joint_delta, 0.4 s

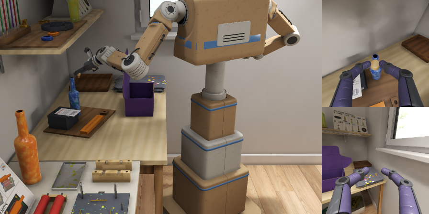R joints -14 57 -41 116 26 14 126, 377 -227 302, 82 57 2, 57 -82 0, 28, tips 0 -23 146, 0 22 147. L joints -32 41 29 115 -14 -44 151, 370 610 268, 73 44 -52, 52 -86 0, 18, tips 0 17 145, 0 -18 146. Torso joints 635. Base. Camera -1385 1072 833, 81 -44 -40, -48 -88 -1

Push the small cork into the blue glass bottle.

Rt500500500i500500500 L540518484462486505506485t500490496i500516494 B500500500
